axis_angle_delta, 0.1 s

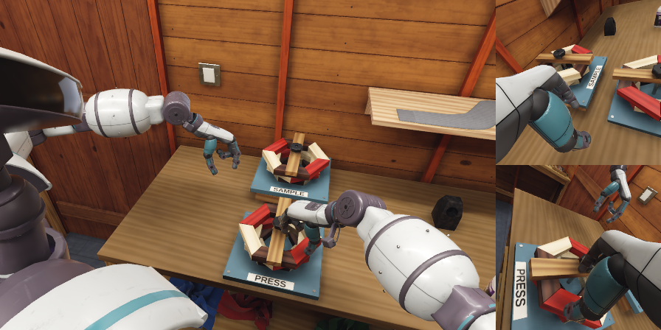R 570 -110 131, 3 14 -99, 16 98 14, 45, tips 21 11 153, 22 97 154, 8 55 93. L 643 223 183, -11 -24 -96, -90 43 -1, 32, tips 21 -22 153, 22 -94 155, 8 -54 93. Base. Camera 3 -376 839, 63 49 -60, 62 -78 1

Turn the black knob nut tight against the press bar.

right position: -0.5 2.9 -0.1; rotation: -0.40 0.45 0.80 0.5; gripper: 4.8; thumb: 0.0 0.0 0.0; index: 0.0 0.8 0.0; middle: 0.0 0.0 0.0
left position: 0.1 0.1 -0.1; gripper: 3.2; thumb: 0.0 0.0 0.0; index: 0.0 0.1 0.0; middle: 0.0 0.0 0.0
base: 0.0 0.0 0.0
